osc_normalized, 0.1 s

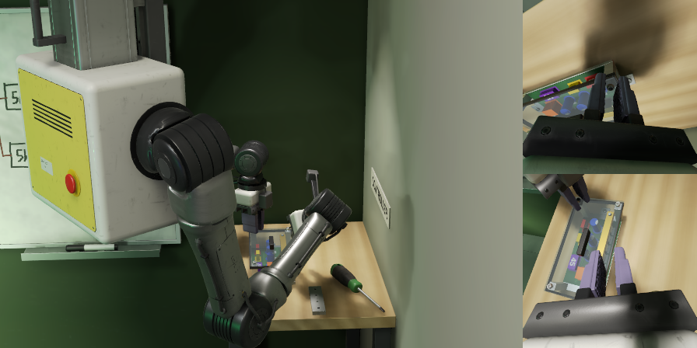R 491 43 112, 23 79 -57, 96 -28 0, 15. L 480 212 67, 0 0 -100, 93 36 0, 15. Base. Camera -624 -1296 884, 56 75 -34, 80 -61 -2

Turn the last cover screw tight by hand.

[0.000, 0.000, 0.000, 0.000, 0.000, 0.000, 0.67, 0.000, 0.000, 0.000, 0.000, 0.000, 0.318, 0.69, 0.000, 0.000, 0.000]
